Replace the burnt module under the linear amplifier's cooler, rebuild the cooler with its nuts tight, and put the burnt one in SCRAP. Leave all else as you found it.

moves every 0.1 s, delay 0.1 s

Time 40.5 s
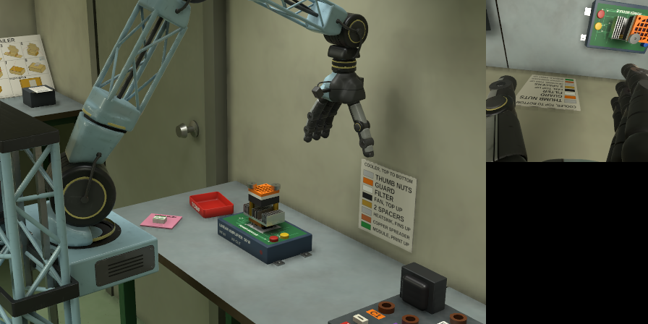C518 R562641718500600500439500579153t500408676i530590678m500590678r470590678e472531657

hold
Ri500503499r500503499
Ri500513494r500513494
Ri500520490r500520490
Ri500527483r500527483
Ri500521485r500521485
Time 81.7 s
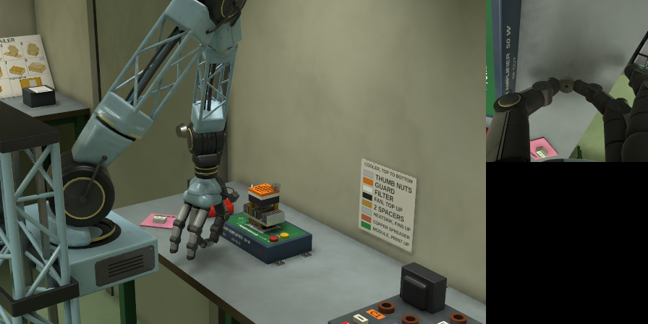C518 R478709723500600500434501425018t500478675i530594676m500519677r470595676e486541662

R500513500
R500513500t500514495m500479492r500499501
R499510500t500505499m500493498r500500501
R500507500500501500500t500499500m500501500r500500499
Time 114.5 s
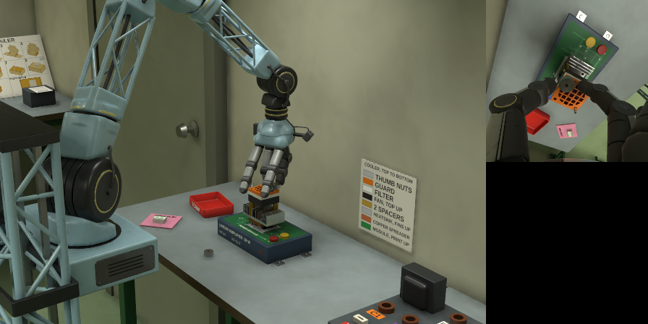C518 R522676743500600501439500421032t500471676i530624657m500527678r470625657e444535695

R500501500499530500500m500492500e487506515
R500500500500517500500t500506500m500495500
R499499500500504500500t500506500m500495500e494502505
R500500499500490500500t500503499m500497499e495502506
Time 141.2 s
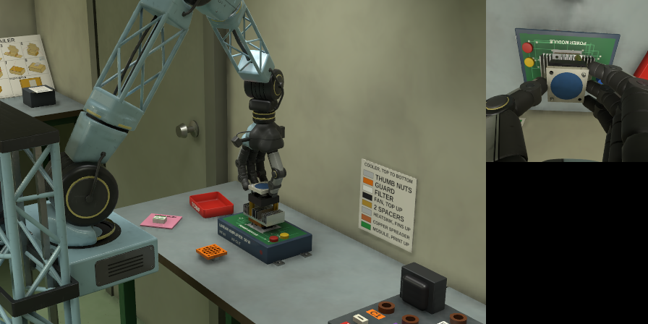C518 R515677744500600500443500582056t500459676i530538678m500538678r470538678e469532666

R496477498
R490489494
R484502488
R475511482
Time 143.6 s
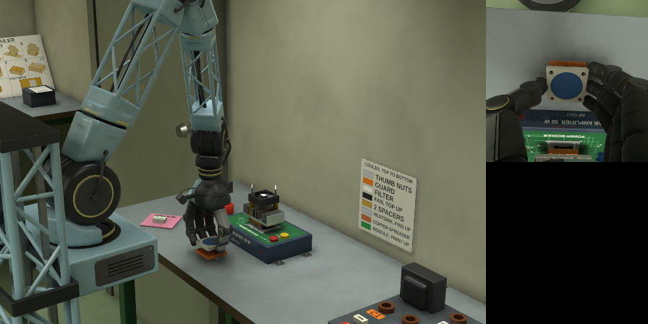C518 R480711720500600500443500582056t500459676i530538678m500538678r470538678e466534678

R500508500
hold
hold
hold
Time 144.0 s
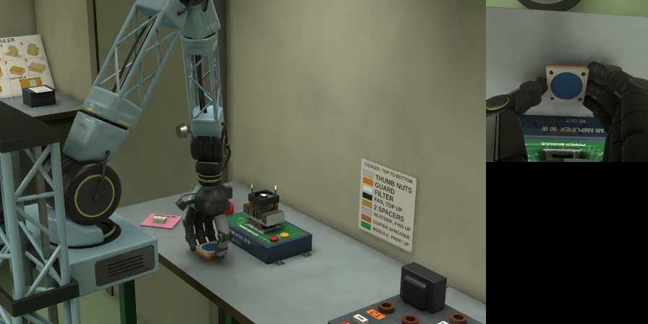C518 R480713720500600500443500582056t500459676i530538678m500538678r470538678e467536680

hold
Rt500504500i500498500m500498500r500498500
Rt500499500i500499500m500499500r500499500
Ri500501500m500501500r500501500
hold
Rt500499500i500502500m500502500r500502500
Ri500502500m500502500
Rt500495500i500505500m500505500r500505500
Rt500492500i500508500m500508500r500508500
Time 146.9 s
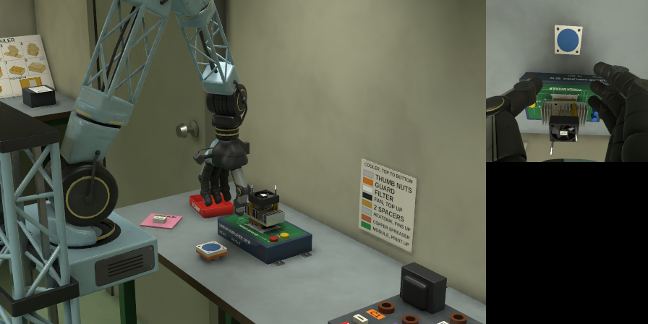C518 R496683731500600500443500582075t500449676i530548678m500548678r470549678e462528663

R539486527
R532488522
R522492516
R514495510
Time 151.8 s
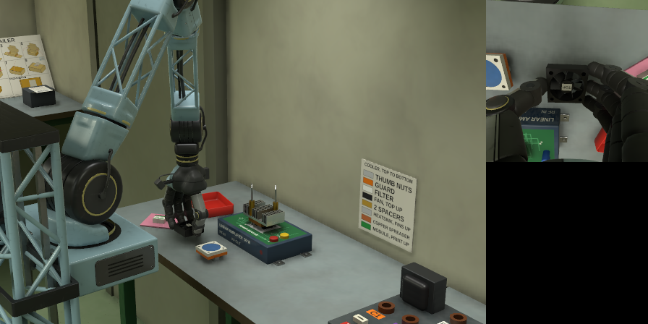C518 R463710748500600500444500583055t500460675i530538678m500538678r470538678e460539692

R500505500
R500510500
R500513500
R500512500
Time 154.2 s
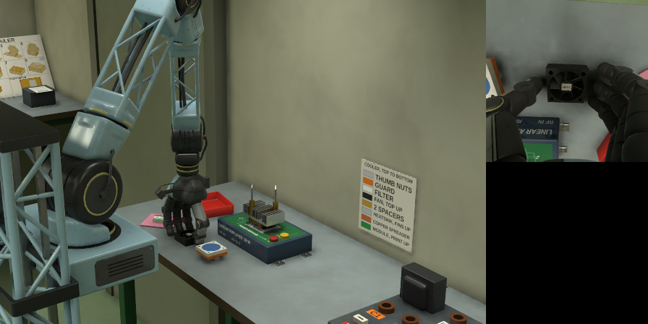C518 R463717748500600500444500583079t500450676i530553678m500552678r470549678e461543698

Ri500496500m500497500
Ri500496500m500498500
R501496500m500498500
R501490500t500499500i500499500
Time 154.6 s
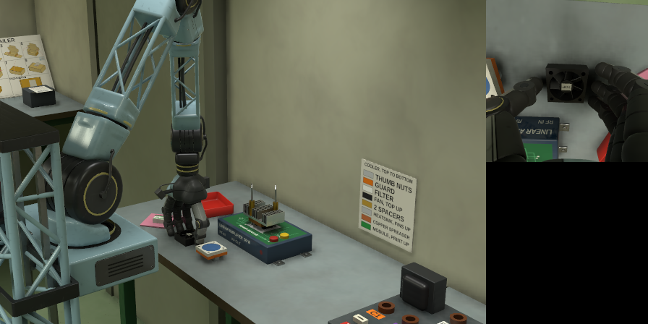C518 R463717748500600500444500583076t500450676i530550678m500549678r470549678e461543698

R500482499t500495500i500503500m500503500r500504500
R499474499t500492500i500507500m500508500r500507500e498486477
R503467500t500490500i500510500m500511500r500510500
R510463499t500489500i500511500m500512500r500511500
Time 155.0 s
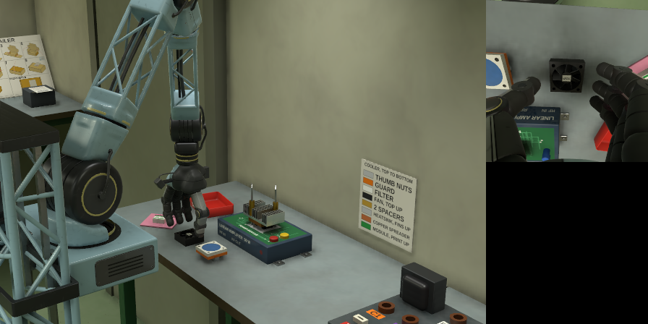C518 R464705748500600500443500582089t500443676i530555678m500555678r470555678e460536688

R522465498t500488500i500511500m500511500r500512500
R536471497t500488500i500511500m500511500r500512500
R548475496t500488500i500511500m500511500r500511500
R555475496
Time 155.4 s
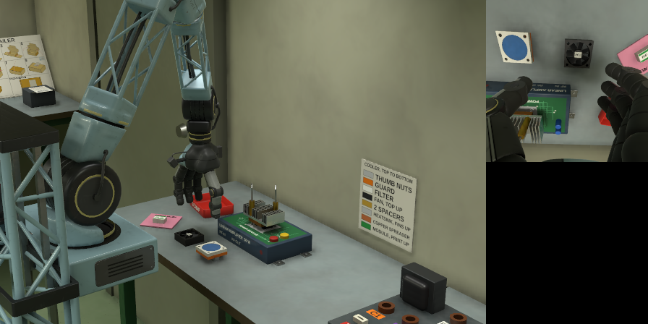C518 R475693748500600500443500582113t500431676i530567678m500568678r470568678e460532678

R556474496
R556474496
R552477496
R546483496
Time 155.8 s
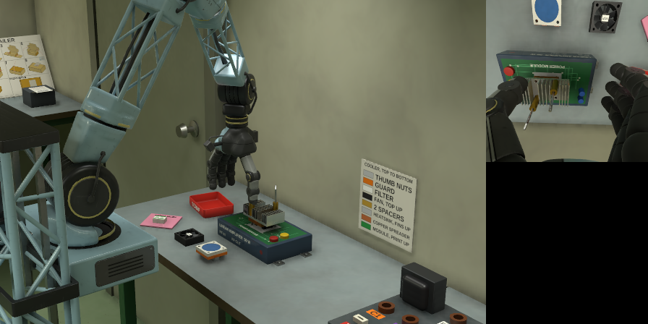C518 R502680745499600500443499582125t500425676i530573678m500573678r470573678e468532668

R535496497500500499500
R525511498
R515519499
R506520500
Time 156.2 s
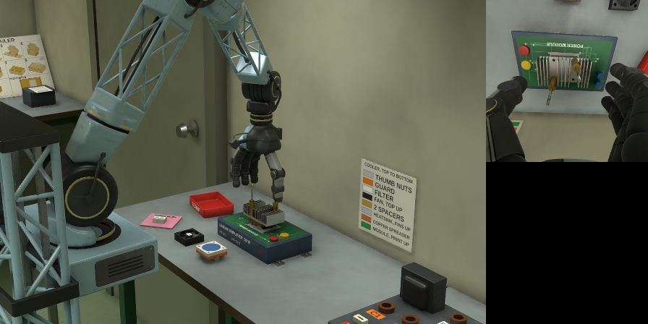C518 R514683744499600500443500582125t500425676i530573678m500573678r470573678e474536668

R501513500
R499505500
hold
hold
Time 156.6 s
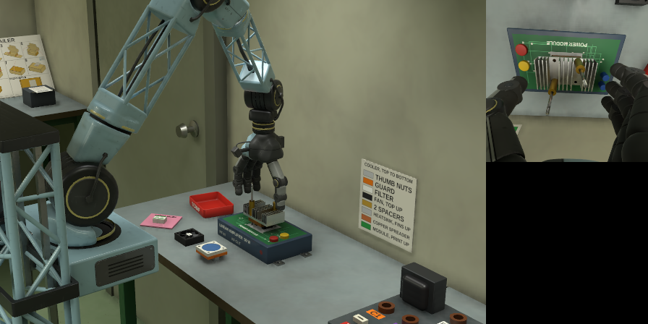C518 R514686744500600500443500582125t500425676i530573678m500573678r470573678e476537669

R500501500
R501508499
R502515499
R501520500
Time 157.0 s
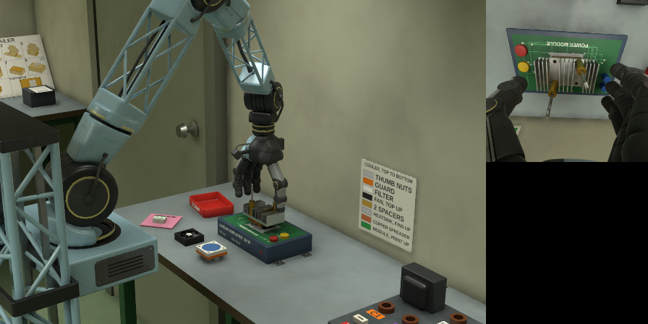C518 R515690744500600500443500582125t500425676i530573678m500573678r470573678e478538671

R500520500t500505500i500498500m500499500r500499500
R500516499t500508500i500495500m500496500r500496500
R500510500t500511500i500491500m500492500r500492500
R500505500t500509500i500490500m500490500r500490500
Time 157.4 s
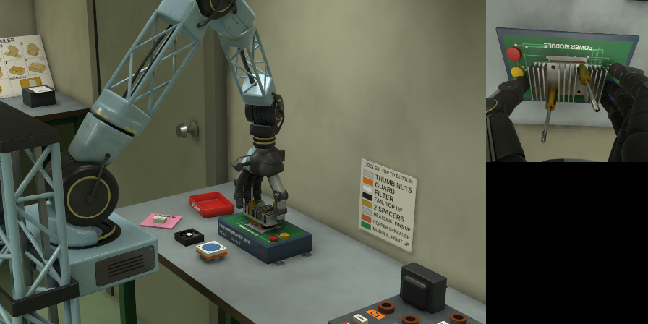C518 R515697744500600500443500582114t500432676i530568678m500569678r470569678e481541674

R500501500t500507500i500490500m500489500r500489500
Rt500493500i500499500m500496500r500496500
Rt500499501i500498501m500499500r500499500
Rt500512501i500494500m500496500r500496500
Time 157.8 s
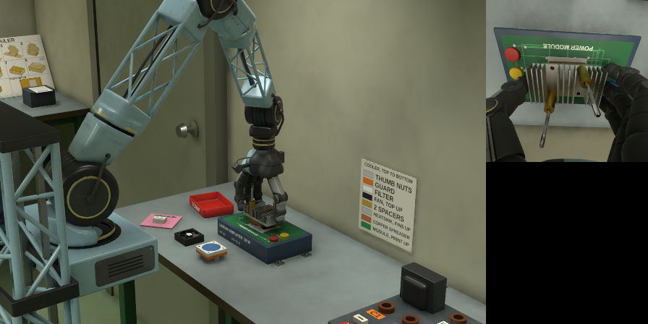C518 R515697744500600500443500582110t500430676i530563678m500563678r470563678e481542674

Rt500523501i500487501m500489501r500489501
Rt500524500i500486500m500488500r500487500
Rt500526499i500482500m500484500r500484500
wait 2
R500494500
R500488500
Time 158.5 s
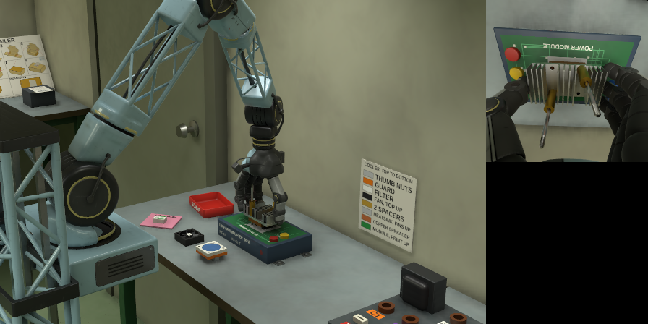C518 R515697744500600500443500582104t500434676i530561678m500562678r470561678e481542674

R500480499
R500473499
R500467500
R500465499
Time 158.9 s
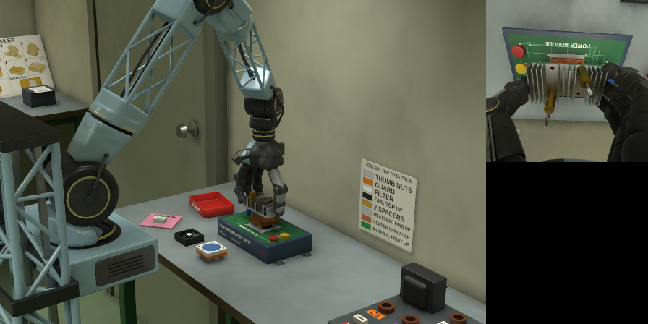C518 R515690744500600500443500582104t500434676i530561678m500562678r470561678e477538670

R500465499
R500466500
R500467499
R500469498
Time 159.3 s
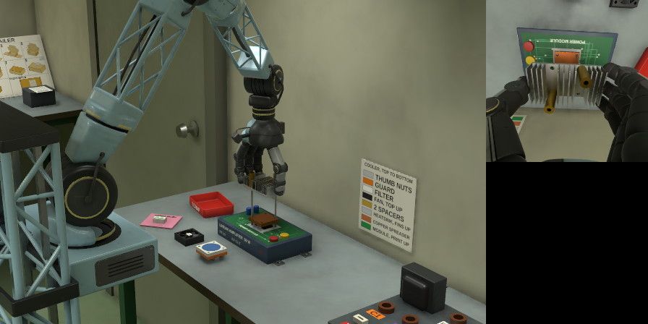C518 R515673744500600500443500582104t500434676i530561678m500562678r470561678e468531664

R499479493
R498491487
R497503477
R495511468
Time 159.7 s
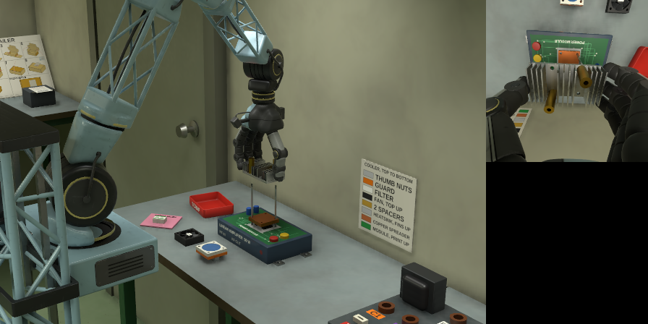C518 R514666740500600500443500582104t500434676i530561678m500562678r470561678e464528659

R494516458
R492519451
R492521446
R492522446499500500500
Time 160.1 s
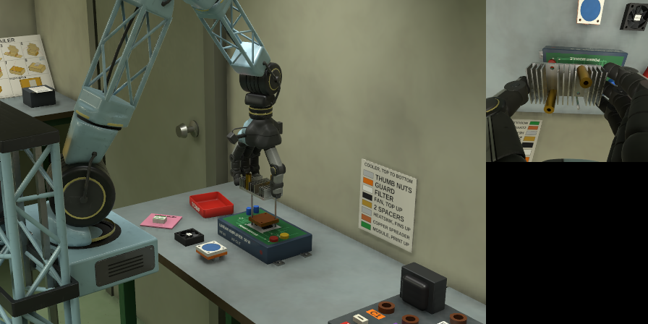C518 R512673724500600501443499582104t500434676i530561678m500562678r470561678e460526654

R492527448
R493533453
R494540463
R496545474
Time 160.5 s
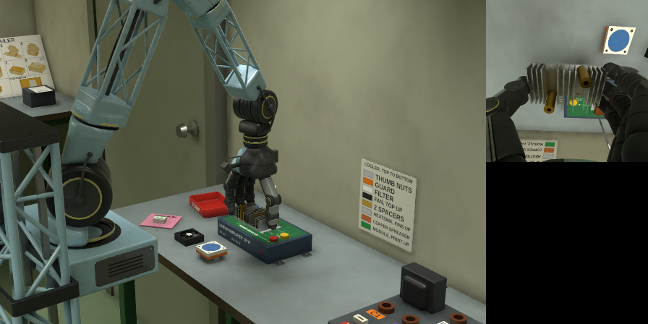C518 R508687699500600500443500582104t500434676i530561678m500561678r470561678e463526648

R497544486
R498537494
R499526498
R500516500
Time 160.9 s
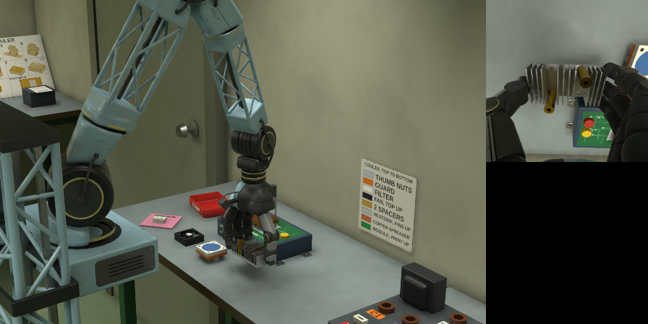C518 R507706693500600500443500582104t500434676i530561678m500561678r470561678e475533655

R500507500
hold
hold
hold
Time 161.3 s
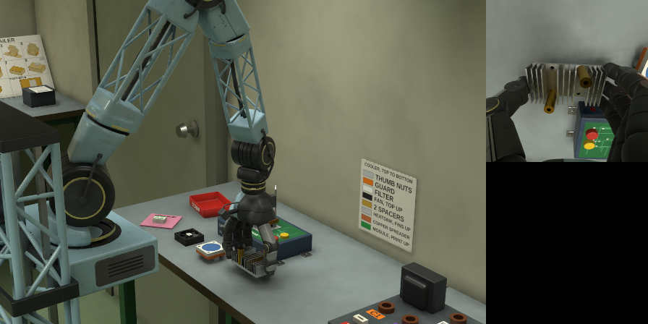C518 R507709693500600500443500582104t500434676i530561678m500561678r470561678e476534656

R500505501
R499510501
R500512501
R500511500
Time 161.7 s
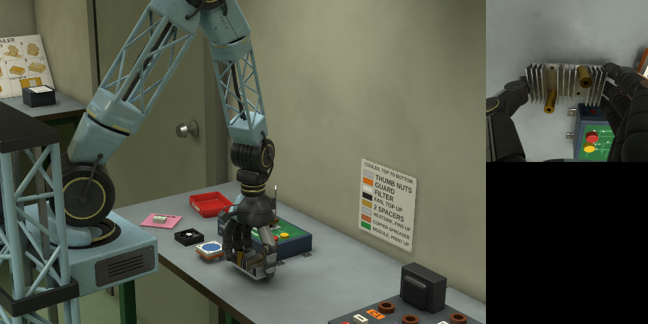C518 R507712694500600500443500582104t500434676i530561678m500561678r470561678e479536659

R500509500
R500506500
R500503500
hold
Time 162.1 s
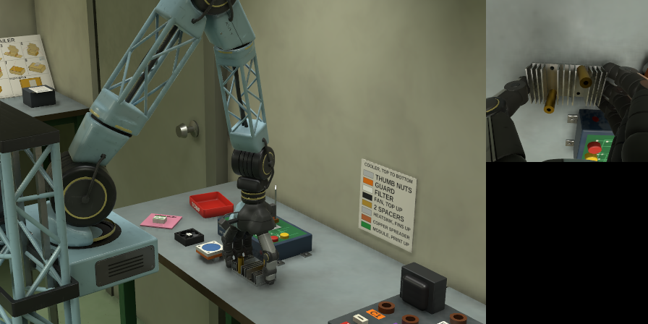C518 R507716694500600500443500582104t500434676i530561678m500561678r470561678e481538661

hold
Rt500513500i500492500m500492500r500492500
Rt500501500i500500501m500500501r500500501
R500500500t500499500i500501500m500501500r500501500
hold
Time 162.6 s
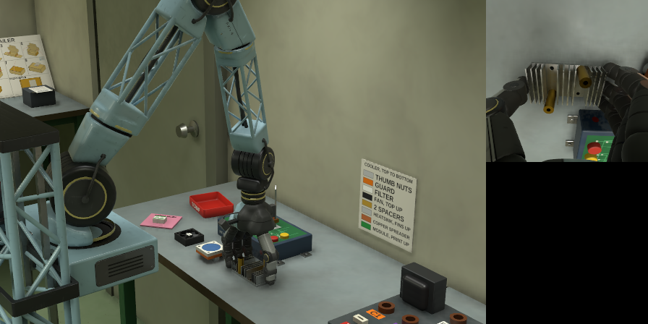C518 R507716694500600500443500582107t500432676i530562678m500562679r470562679e481538661

R499500500500500500500i500501500m500501500r500501500
Rt500499500m500501500r500501500
R500500500t500496500i500505500m500505500r500505500
Rt500492500i500508500m500508500r500508500
Ri500508500m500508500r500508500
Rt500496500
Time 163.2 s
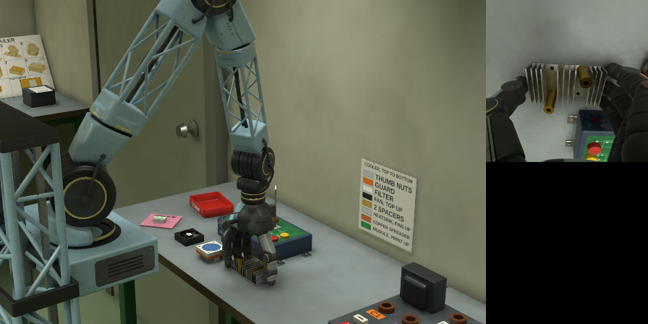C518 R507716694500600500443500582116t500428676i530568679m500568679r470568679e481538661

hold
hold
hold
hold
R500494500
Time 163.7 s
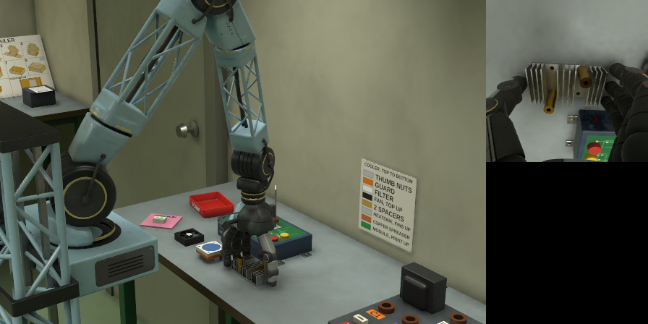C518 R507716694500600500443500582125t500425676i530572679m500572679r470572679e481538661

R500487500t500503500m500500499r500500499
R500480499t500507500i500496500m500496500r500496500
R500473499t500510500i500493500m500493500r500493500
R500462499t500511500i500490500m500490500r500490500
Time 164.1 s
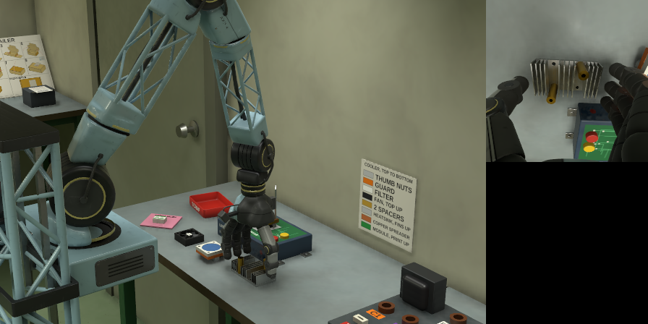C518 R507707694500600500443500582116t500430676i530569679m500569678r470569678e475533655

R500453500i500489500m500489500r500489500
R500448504t500506500i500489500m500489500r500489500
R501448510t500505500i500489500m500489500r500489500
R504456522t500506500i500490500m500490500r500490500
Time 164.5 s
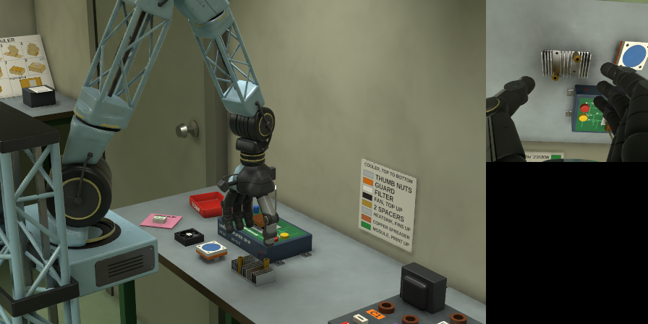C518 R507685696501600500443500582094t500438676i530555678m500555678r470555678e458523645

R506465534t500507500i500496500m500495500r500495500
R508476547t500508500i500496500m500496500r500497500
R508483555t500499500i500498500m500498500
R508487558t500507499i500493499m500493499r500493499
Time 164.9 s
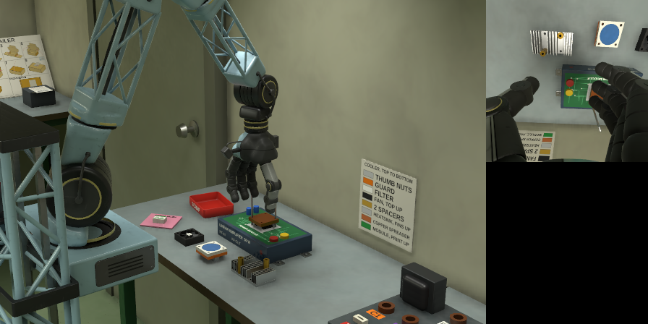C518 R510673714500600500443500582082t500444676i530549678m500549678r470550678e457524650

R509489557t500501500i500499500m500499500r500499500
R508497553t500504500m500501500
R507508547t500503500
R505522536i500501500
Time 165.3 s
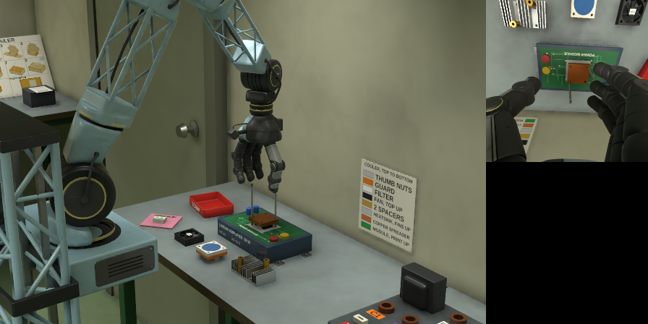C518 R513672735500600499443500582077t500447676i530548678m500548678r470548678e464528657

R503534524
R502539512
R501539504
R500530500
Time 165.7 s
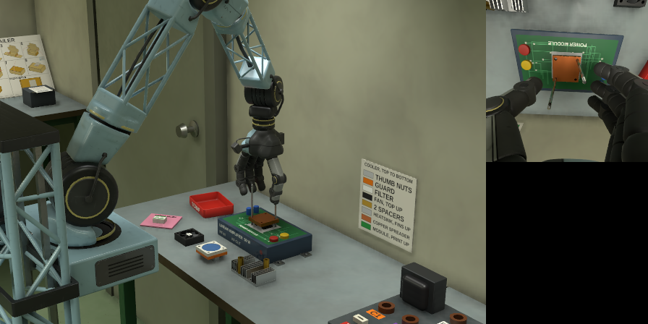C518 R514686744499600499443500582076t500449676i530548678m500548678r470548678e475536668

R500519499
R500509500
hold
hold
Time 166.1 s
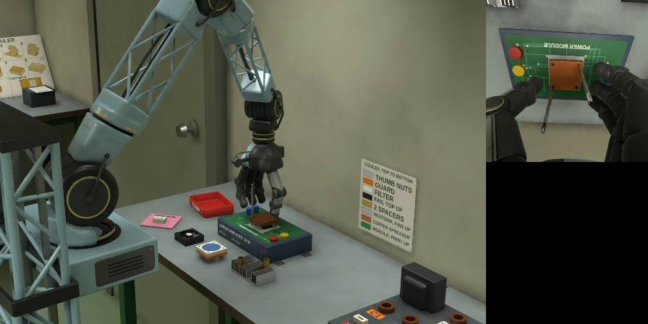C518 R514694744500600500443500582076t500449676i530548678m500548678r470548678e479540672

hold
hold
R501506499
R501513498
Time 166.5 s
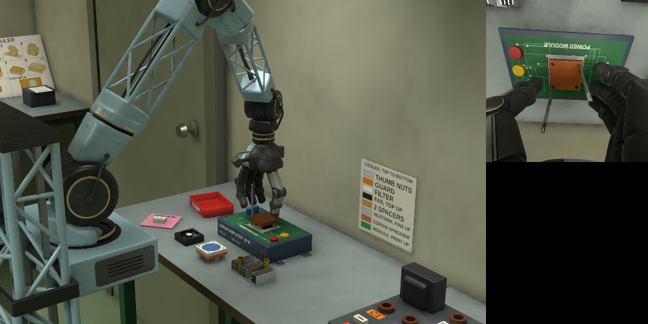C518 R515694744500600500443500582076t500449676i530548678m500548678r470548678e480540673

R501517499
R500517500t500502500i500498500m500498500r500498500
R500513500t500505500i500495500m500495500r500495500
R500508499t500508500i500491500m500491500r500491500
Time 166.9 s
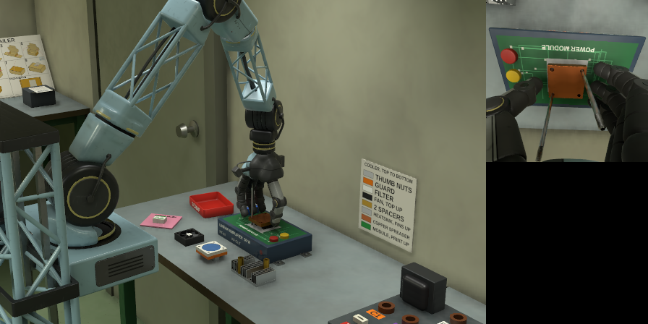C518 R515701744500600500443500582073t500451676i530546678m500546678r470547678e483544676

R500504499t500511500i500489500m500489500r500489500
Rt500512500i500489500m500489500r500489500
Rt500503500i500498500m500499500r500499500
Rt500509498i500496499m500497499r500497499
